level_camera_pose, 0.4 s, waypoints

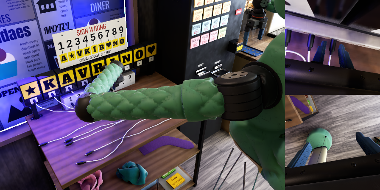R 596 562 1323, 0 100 0, 85 0 53, 110. L -218 883 1345, -25 91 34, 81 0 59, 30. Base. Camera 928, -1 57 82, 100 2 0
R649641581500600500585500553110 L446721586475591534581500559030 B500500500

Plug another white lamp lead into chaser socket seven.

L449715584476591534581500558030
